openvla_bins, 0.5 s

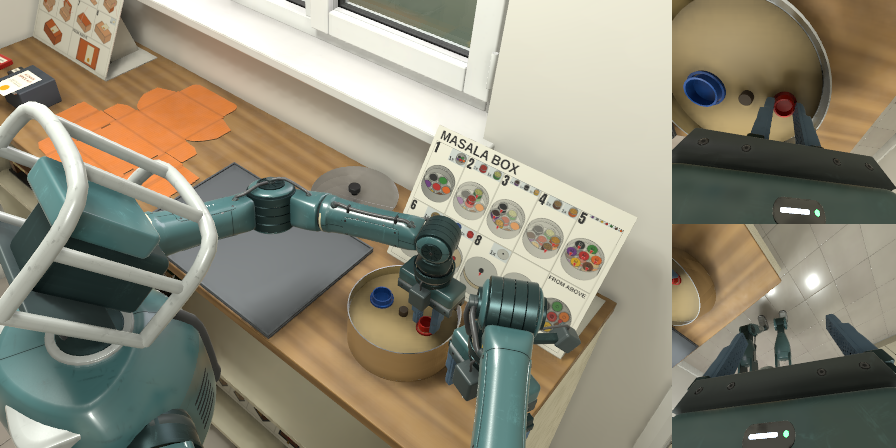R 184 240 830, 0 73 69, 43 62 -65, 110. L 165 176 1189, 0 73 68, 74 46 -50, 27. Base. Camera 1035, 0 -73 -69

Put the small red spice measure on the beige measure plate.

128 128 128 128 128 128 255 128 130 130 128 128 128 94 128 128 128
